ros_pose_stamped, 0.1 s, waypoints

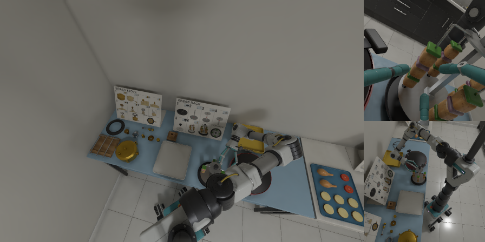R 123 -411 122, -48 78 -39, 83 55 8, 52, tips 0 -33 200, 28 16 199, -28 16 199. Base. Camera 35 -48 1132, 46 -26 -85, -50 -86 -1
pose: {position: {x: 0.1230, y: -0.4107, z: 0.1225}, orientation: {x: -0.378, y: -0.744, z: -0.289, w: 0.468}}
gripper: {position: 0.0517}
thumb: {thumb_x: 0.0000, thumb_y: -0.0327, thumb_z: 0.1997}
index: {index_x: 0.0279, index_y: 0.0162, index_z: 0.1991}
middle: {middle_x: -0.0275, middle_y: 0.0160, middle_z: 0.1994}
base: {forward: 0.0000, left: 0.0000, turn_left: 0.000}

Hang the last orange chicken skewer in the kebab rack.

pose: {position: {x: 0.1104, y: -0.4507, z: 0.1494}, orientation: {x: -0.377, y: -0.744, z: -0.288, w: 0.471}}
gripper: {position: 0.0528}
thumb: {thumb_x: 0.0000, thumb_y: -0.0334, thumb_z: 0.1993}
index: {index_x: 0.0278, index_y: 0.0163, index_z: 0.1992}
middle: {middle_x: -0.0285, middle_y: 0.0160, middle_z: 0.1994}
base: {forward: 0.0000, left: 0.0001, turn_left: 0.000}
